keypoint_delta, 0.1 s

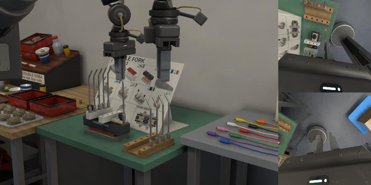R 57 198 968, -1 100 0, 17 0 -99, 28. L -65 289 1392, 1 100 -1, -65 0 -76, 4. Base. Camera 549, 0 24 97, 100 0 0

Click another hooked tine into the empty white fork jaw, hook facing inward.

R500500500 L469485532502500503496500496 B500500500
